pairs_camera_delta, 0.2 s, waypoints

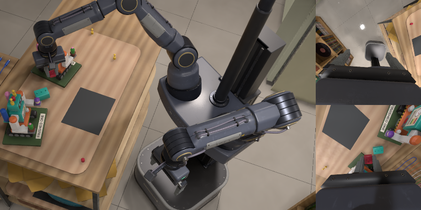R -426 -131 1448, -13 55 83, -90 29 -33, 23. L 24 222 1118, -13 54 83, -60 -71 36, 110. Base. Camera 2237, 13 -54 -83

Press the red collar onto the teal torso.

R: position x=-6 y=-56 z=+3 rotation rx=+1.4 ry=-5.6 rz=-8.8 grip=-23 | L: position x=+0 y=+0 z=+0 rotation rx=+0.0 ry=-0.1 rz=+0.0 | base forward=+0 left=+0 turn_left=+0.0
